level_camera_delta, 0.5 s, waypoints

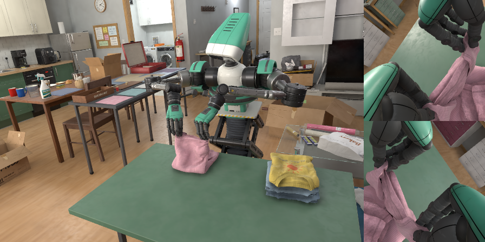R -50 475 1132, -1 100 -3, 3 -3 -100, 1, tips 15 35 125, 20 52 126, 4 50 127, -12 46 122, -28 49 110. L 54 475 1073, -1 100 -3, 85 2 53, 0, tips 13 -36 126, 17 -51 125, 3 -49 126, -13 -47 122, -28 -48 109. Base. Camera 628, -3 34 94, 100 9 0

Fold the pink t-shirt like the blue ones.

R501499501500500500499t503524491i500487495m500492496r500500500l500500500 L500499501500500500501t504475491i502515494m501507496r500500500l500500500
